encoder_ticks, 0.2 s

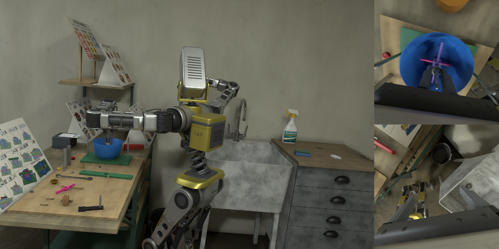R joints 3 115 22 116 -57 99 -147, 308 -349 298, 0 0 -100, 0 -100 0, 110. L joints 87 39 -84 96 -92 95 3, 468 164 120, 0 0 -100, -80 -60 0, 23. Torso joints 414. Base. Camera -757 1244 580, 54 -82 -20, -82 -56 9
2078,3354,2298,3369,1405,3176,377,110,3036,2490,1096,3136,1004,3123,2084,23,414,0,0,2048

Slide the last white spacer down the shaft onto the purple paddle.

2079,3354,2298,3369,1405,3176,377,110,3019,2490,1088,3136,989,3106,2083,0,414,0,0,2048
